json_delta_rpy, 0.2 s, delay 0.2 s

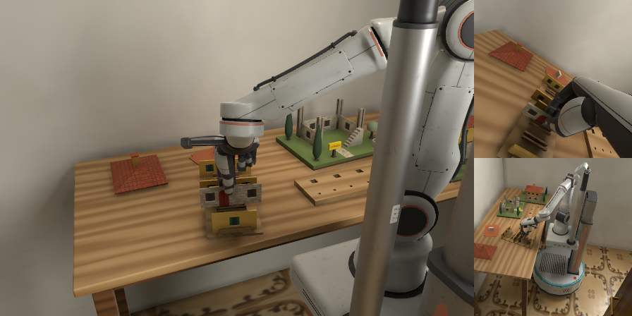R 366 274 93, 9 -2 -100, 97 -23 9, 0, tips 21 56 177, 34 76 179, 9 77 178, -14 57 85, -30 58 76. Base. Camera -460 531 621, 84 -29 -46, -34 -94 -3

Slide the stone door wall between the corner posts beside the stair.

{"arm": {"position": {"x": 34.0, "y": -9.7, "z": 24.4}, "rotation": {"roll": -0.1, "pitch": 0.5, "yaw": 0.8}}}
